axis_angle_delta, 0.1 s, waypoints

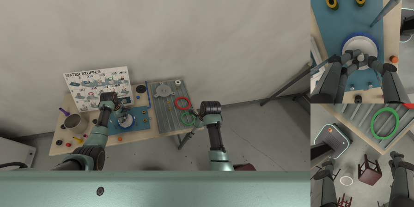R 408 -247 932, 0 0 -100, 77 -64 0, 126, tips 0 -75 145, 12 73 147, -12 74 147. L 499 211 872, -3 -15 -99, -100 1 3, 0, tips 0 10 145, 12 -11 146, -12 6 140. Base. Head 0 57. Camera 123 0 1654, 54 0 -84, 0 -100 0

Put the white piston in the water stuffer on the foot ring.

right position: 0.0 0.0 0.0; rotation: 0.78 -0.63 0.00 0.4; thumb: 0.0 0.0 0.0; index: 0.0 -0.1 0.0; middle: 0.0 -0.1 0.0
left position: -0.1 0.0 -0.4; rotation: 0.97 0.23 -0.04 0.2; thumb: 0.0 -2.0 -1.1; index: 0.0 1.9 -0.8; middle: 0.0 0.3 -0.1
base: 0.0 0.0 0.0
head: -0.5 0.0
